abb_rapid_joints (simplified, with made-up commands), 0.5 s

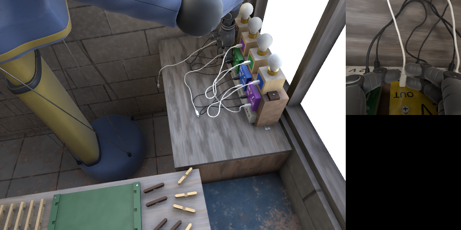R joints 74 40 -98 86 -63 -8 58, 814 -235 882, 6 12 -99, 23 96 13, 8, tips 0 -17 158, 15 11 159, -15 16 160. Torso joints 906. Camera 297 -1047 1683, 14 57 -81, 93 -36 -10
MoveAbsJ [74.4,39.6,-98.3,86.1,-63.3,-8.4,57.9], v10, fine, tool0;
g_MoveTo 7.6;
Set_thumb [0.0,-16.6,158.4];
Set_index [15.2,11.4,158.6];
Set_middle [-15.2,15.7,160.3];
Set_torso [906.5];

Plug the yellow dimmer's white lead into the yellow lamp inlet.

MoveAbsJ [74.4,39.5,-98.3,85.9,-63.3,-8.4,57.8], v10, fine, tool0;
g_MoveTo 16.2;
Set_thumb [0.0,-20.3,158.3];
Set_index [15.2,18.6,160.0];
Set_middle [-15.2,18.5,160.1];
